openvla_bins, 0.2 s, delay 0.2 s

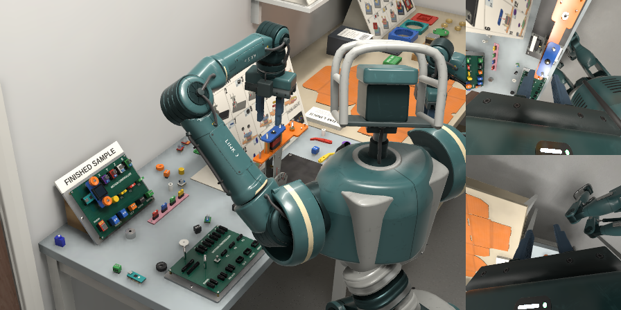R 523 -86 1930, -1 84 55, -3 55 -84, 40. L 87 -89 1708, 0 84 55, 91 23 -34, 34. Base. Camera 1935, 0 -84 -54

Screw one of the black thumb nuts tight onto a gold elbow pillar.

128 128 128 128 128 128 93 128 128 128 128 128 128 80 134 103 149
